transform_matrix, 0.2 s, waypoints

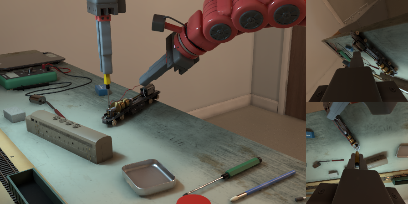R 655 -189 971, 0 0 -100, 26 97 0, 10. L 527 -247 909, 23 -75 -62, 45 65 -61, 0. Camera 991 447 1140, -54 -78 -32, -82 58 -3
right matrix: -0.966 0.257 -0.002 0.655 0.257 0.966 0.002 -0.189 0.002 0.001 -1.000 0.971; gripper: 0.010
left matrix: -0.864 0.448 0.231 0.527 0.138 0.650 -0.747 -0.247 -0.485 -0.614 -0.623 0.909; gripper: 0.000

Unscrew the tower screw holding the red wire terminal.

right matrix: -0.965 0.263 -0.002 0.654 0.263 0.965 0.000 -0.190 0.002 -0.001 -1.000 0.975; gripper: 0.001
left matrix: -0.866 0.445 0.229 0.527 0.140 0.654 -0.743 -0.247 -0.481 -0.611 -0.629 0.906
